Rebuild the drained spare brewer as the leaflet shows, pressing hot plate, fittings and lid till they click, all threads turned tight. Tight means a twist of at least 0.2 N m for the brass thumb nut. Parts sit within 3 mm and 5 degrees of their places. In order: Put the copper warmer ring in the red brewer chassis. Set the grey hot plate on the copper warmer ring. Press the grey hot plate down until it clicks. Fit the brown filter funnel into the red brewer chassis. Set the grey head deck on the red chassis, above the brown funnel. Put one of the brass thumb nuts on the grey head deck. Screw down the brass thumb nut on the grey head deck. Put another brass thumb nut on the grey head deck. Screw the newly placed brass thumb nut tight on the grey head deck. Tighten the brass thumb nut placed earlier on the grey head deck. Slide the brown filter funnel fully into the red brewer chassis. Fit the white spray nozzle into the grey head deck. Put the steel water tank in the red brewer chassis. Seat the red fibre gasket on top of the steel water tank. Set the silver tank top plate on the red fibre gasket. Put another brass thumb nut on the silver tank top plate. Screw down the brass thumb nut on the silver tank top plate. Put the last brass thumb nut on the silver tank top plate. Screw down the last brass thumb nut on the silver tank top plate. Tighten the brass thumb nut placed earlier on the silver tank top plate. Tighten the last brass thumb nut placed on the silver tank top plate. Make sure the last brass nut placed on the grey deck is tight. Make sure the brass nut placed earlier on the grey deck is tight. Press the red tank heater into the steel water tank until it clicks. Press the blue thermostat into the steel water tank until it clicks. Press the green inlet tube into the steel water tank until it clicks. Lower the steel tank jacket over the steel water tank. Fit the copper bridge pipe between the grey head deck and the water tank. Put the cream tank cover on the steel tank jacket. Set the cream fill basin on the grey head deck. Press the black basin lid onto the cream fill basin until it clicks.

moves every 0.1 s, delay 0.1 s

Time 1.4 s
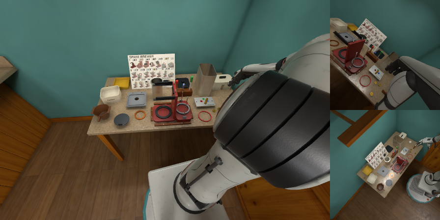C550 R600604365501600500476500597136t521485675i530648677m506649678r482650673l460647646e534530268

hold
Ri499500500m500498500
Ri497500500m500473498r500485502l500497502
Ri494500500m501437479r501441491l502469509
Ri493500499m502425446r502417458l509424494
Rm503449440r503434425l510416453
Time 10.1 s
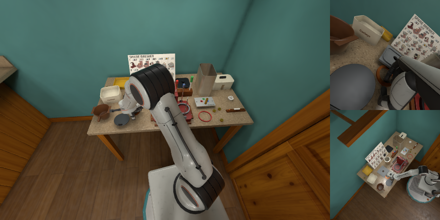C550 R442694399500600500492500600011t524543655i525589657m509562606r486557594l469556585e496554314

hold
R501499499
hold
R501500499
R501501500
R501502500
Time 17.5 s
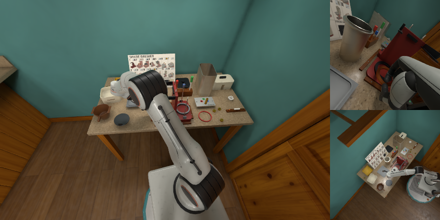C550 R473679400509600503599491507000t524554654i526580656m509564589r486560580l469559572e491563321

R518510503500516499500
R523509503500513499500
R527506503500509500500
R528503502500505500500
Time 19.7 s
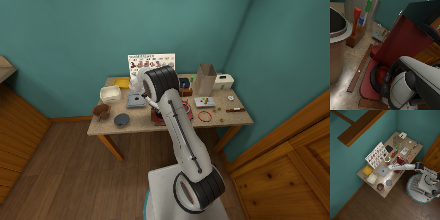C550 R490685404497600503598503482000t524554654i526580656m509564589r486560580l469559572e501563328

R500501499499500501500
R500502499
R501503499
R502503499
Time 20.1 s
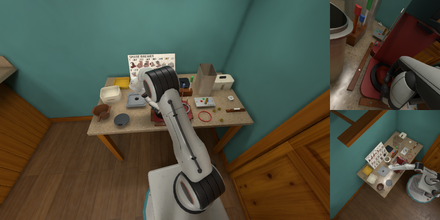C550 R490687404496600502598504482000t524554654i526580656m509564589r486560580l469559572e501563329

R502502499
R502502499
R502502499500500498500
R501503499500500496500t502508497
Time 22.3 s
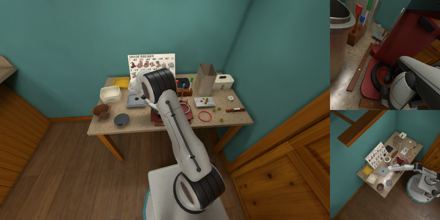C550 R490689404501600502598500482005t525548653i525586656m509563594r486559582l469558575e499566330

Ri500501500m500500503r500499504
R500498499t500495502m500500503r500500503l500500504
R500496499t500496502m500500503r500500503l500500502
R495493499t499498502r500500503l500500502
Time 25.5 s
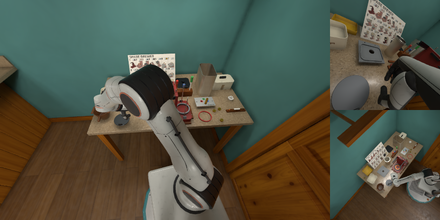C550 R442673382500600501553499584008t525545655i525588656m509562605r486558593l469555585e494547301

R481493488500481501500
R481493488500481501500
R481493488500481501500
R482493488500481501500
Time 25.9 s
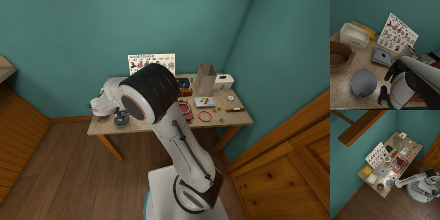C550 R433670377500600501527499596008t525545655i525588656m509562605r486558593l469555585e496544296

R482495489499482501500
R483497489499483500500
R486503491500486500500
R490507494500489501500
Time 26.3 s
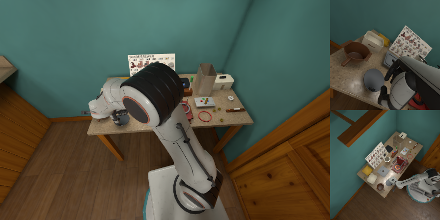C550 R425669372500600500500500600008t525545655i525588656m509562605r486558593l469555585e498542294

R495510496500494501500
R499509498500498501500
R500505499
R501501500500500501500
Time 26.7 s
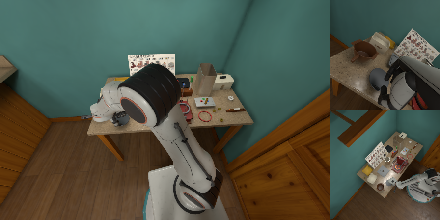C550 R423673371500600500492500600008t525545655i525588656m509562605r486558593l469555585e497543294

hold
hold
R501504499
R500511499
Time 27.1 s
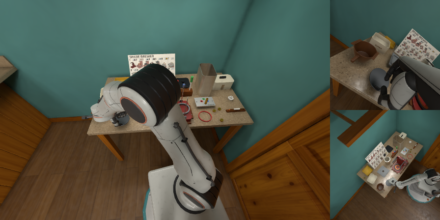C550 R423673371499600500492500600008t525545655i525588656m509562605r486558593l469555585e497543294

R500520499
R500524498
R501522498
R500517499
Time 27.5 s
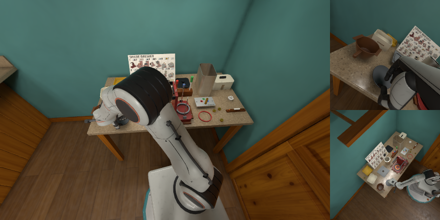C550 R422683370500600500492500600008t525545655i525588656m509562605r486558593l469555585e493546297

R501511500
R501507499
hold
hold
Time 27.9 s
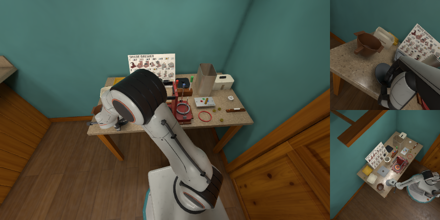C550 R422688370499600500492500600008t525545655i525588656m509562605r486558593l469555585e490548299

R501499500
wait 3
R501500499
hold
R501500500
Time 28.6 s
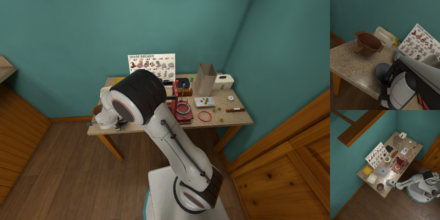C550 R422688370499600500492500600008t525545655i525588656m509562605r486558593l469555585e490549299

R501500500
hold
R501500499
hold
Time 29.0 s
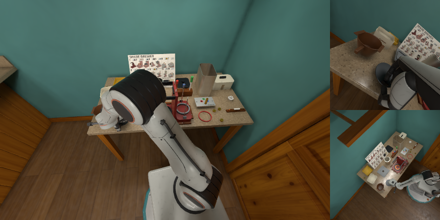C550 R422688371499600500492500600008t525545655i525588656m509562605r486558593l469555585e489549299

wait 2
Rt500505500i501495500
hold
Ri500495500
Rt500503500i500495500
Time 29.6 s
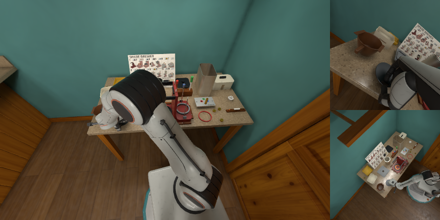C550 R422688370499600500492500600003t525549655i526584656m509562605r486558593l469555585e489549299

Ri500495500
Rt500503500i501495500
Rt500504500i500501500
Rt500504500i500501500
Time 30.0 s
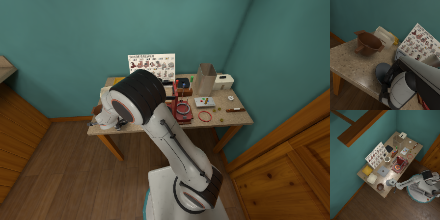C550 R422688370499600500492500600000t525552655i526579657m509562605r486558593l469555585e489549299

Rt500502498i500497498
R501500500t501506496i502490496m500499497r500500497l501501497
Rt502511493i503486493m500499495r500500496l501501496
R501500500t502513493i503487493r500500496l501501496
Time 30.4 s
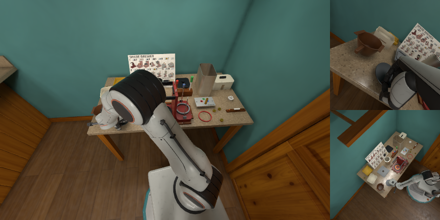C550 R422689370499600500492500600000t525555654i526578656m509562604r486558593l470556584e489549299

R501500499i502487493m500500495r500500496l501501496
R501501499m500500496r500500496
Rm500500496r500501496l500501497
Rm500500496r499501496l500501497
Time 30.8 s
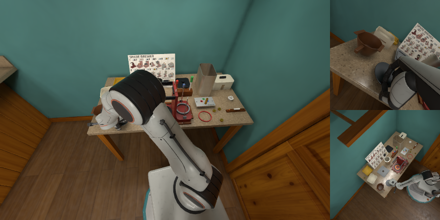C550 R422689371499600500492499600000t526555654i529577656m509562597r486558587l470557578e489549299

Rm500500496r499501496l500501497
Rm500500496r500501496l500501497
Rm500501497r500501497l500501497
hold
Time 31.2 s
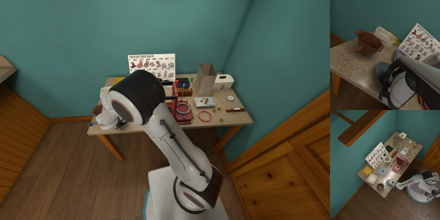C550 R422689371499600501492499600000t526555654i529577656m509562592r486559582l469559574e489549299

Rm500502498r499502498
R501499499
R501496499
R502492500
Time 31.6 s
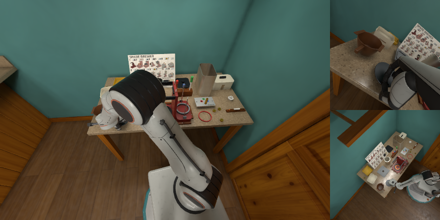C550 R422689370499600501492499600000t526555654i529577656m509564589r485560579l469559572e489549299

R504486502500502500500
R508484504500506500500
R512485506500511500500
R517490508500514500500
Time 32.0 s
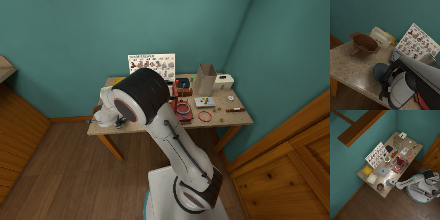C550 R424683372499600501498499600000t525555653i529577656m509564589r485560579l469559572e491547298

R520495511500517500500
R522498512500519499500
R522499511500519499500
R523499511500519499500
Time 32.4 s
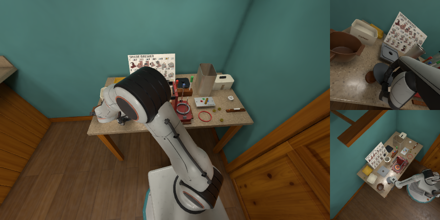C550 R433682376499600500524500597000t525555653i529577656m509564589r485560579l469559572e492547299

R523499512501519499500
R523500512501519499500t503513494i500487492
R522500512500518499500
R523499512500518499500
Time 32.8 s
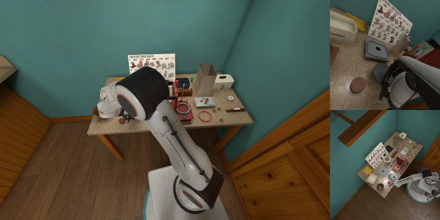C550 R443682382500600500551500586000t524555654i527577656m509564589r485560579l469559572e491549302

R522499512501519499500
R522499512501519500500
R522500511500519500500
R523499511500519499500
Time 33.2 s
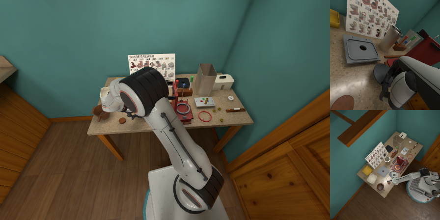C550 R452682388499600501573500568000t524555654i526577657m509564589r485560579l469559572e491552307

R523500511500519499500
R523499512500519499500
R523499512500519499500
R522499512500518499500
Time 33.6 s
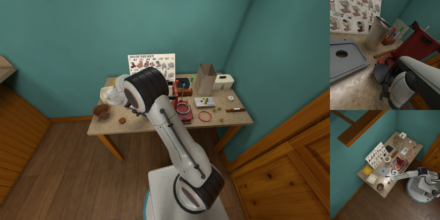C550 R462682393500600500590500544000t524555654i526577657m509564589r485560579l469559572e491556313

R522499512500518499500
R525499511500517500500
R529500510500516500500
R532499509501512499500
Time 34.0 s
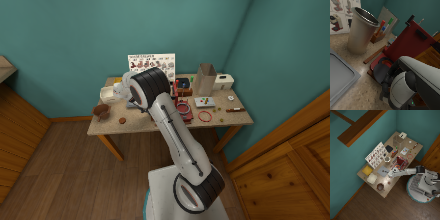C550 R472682398500600500598500519000t524555654i526577657m509564589r485560579l469559572e493560320

R532499506501507499500
R529499504500504500500
R522499502
R513498501
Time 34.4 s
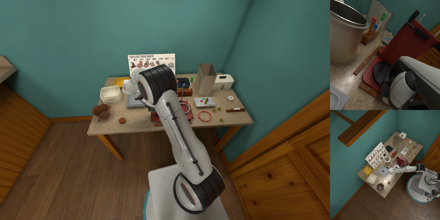C550 R484683401500600500600500508000t524555654i526577657m509564589r485560579l469559572e498559323

R505498499
hold
hold
R501500500501501498500
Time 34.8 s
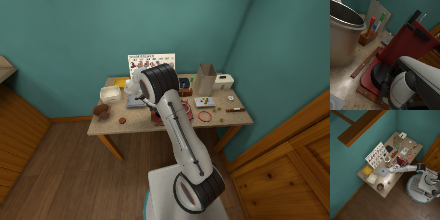C550 R486682401500600500600500508000t524555654i526577657m509564589r485560579l469559572e500558323

R501501500502503497500
R501502500502506495500
R502503500502507494500
R501504500503507495500
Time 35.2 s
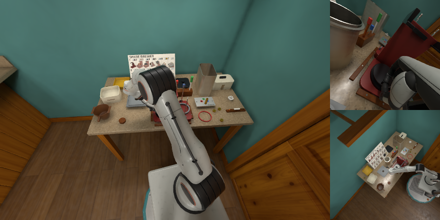C550 R487683401505600502600495502000t524555654i526577657m509564589r485560579l469559572e498561324

R501504500503506495500
R501503500502505496500t505513494
R501504500
R502504500
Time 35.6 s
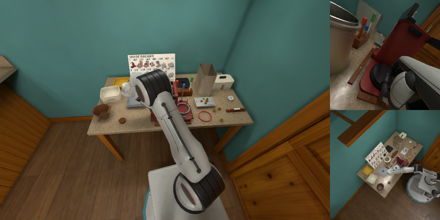C550 R487685402512599505599489493000t524555654i526577657m509564589r485560579l469559572e495566327

R502504499
R501504499
R501504499
R501499499
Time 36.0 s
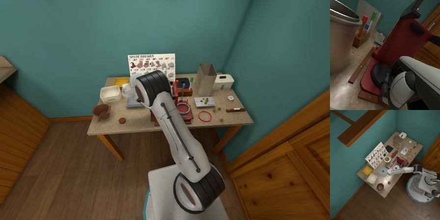C550 R487687402512599505599489493000t524555654i526577656m509564589r485560579l469559572e494567328

hold
hold
hold
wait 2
R502499498500497500500
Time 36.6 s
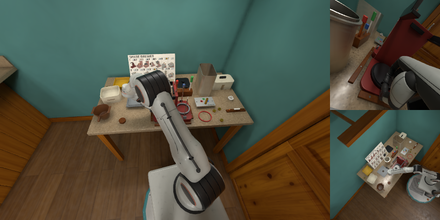C550 R487687402512599505599489493000t524555654i526576656m509564589r485560579l469559572e494567328

R502499497500495500500
hold
hold
hold
